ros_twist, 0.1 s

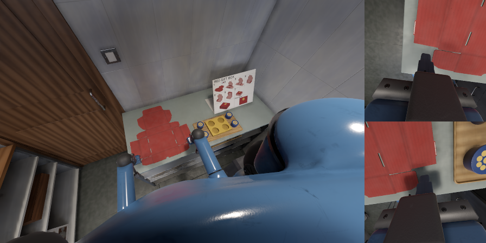R 407 -221 44, 23 0 -97, 1 -100 0, 0. L 406 191 45, 22 0 -97, 0 -100 0, 0. Base. Camera 93 -24 897, 51 -19 -84, -35 -94 0

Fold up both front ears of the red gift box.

right_twist: {linear: {x: -0.008, y: 0.008, z: -0.012}, angular: {x: 0.00, y: 0.00, z: 0.00}}
right_gripper: {position: 0.000}
left_twist: {linear: {x: -0.009, y: -0.012, z: -0.018}, angular: {x: 0.00, y: 0.00, z: 0.00}}
left_gripper: {position: 0.000}
cmd_vel: {linear: {x: 0.000, y: 0.000}, angular: {z: 0.00}}
